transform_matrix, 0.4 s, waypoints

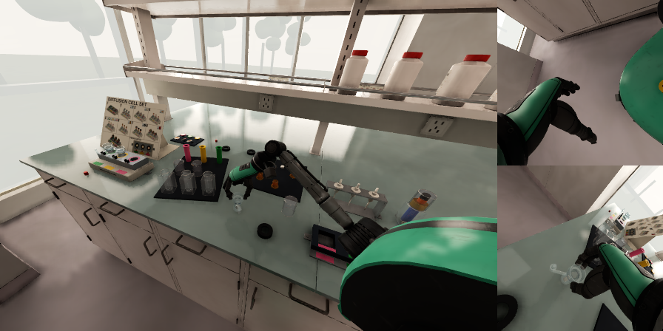R 509 -270 924, 0 5 -100, 58 82 4, 35, tips 15 22 124, 24 72 126, 6 71 125, -11 43 56, -22 42 51. L 131 312 419, -13 16 -98, -99 7 14, 96, tips 15 12 123, 21 -106 124, 4 -106 125, -13 -107 122, -28 -104 102. Base. Head -32 28. Camera 121 -48 1344, 70 -47 -54, -53 -85 5
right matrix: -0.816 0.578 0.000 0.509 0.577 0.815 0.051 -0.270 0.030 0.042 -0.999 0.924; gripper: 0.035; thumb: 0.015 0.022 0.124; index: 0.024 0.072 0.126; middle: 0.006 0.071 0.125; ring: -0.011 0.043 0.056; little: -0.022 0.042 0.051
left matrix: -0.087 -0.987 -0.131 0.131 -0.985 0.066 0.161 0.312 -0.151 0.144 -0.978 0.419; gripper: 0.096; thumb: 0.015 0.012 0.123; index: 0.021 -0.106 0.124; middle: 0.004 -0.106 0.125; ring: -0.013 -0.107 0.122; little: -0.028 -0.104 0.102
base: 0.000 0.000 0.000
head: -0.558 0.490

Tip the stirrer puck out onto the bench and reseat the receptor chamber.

right matrix: -0.811 0.584 0.000 0.510 0.584 0.810 0.051 -0.270 0.030 0.042 -0.999 0.916; gripper: 0.020; thumb: 0.016 0.038 0.121; index: 0.023 0.062 0.123; middle: 0.006 0.065 0.123; ring: -0.010 0.043 0.056; little: -0.021 0.041 0.052
